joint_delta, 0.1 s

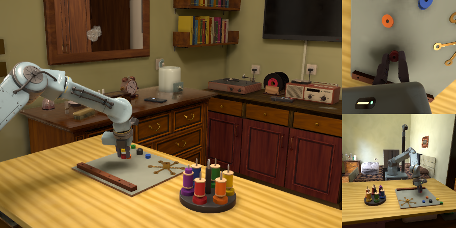R joints -33 61 -43 71 44 59 107, 739 177 50, 29 18 -94, 56 -83 1, 20. Torso joints 529. Base. Camera -86 -806 527, 71 66 -25, 68 -73 1

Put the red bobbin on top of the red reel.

R538462511547493500440495 B500500500
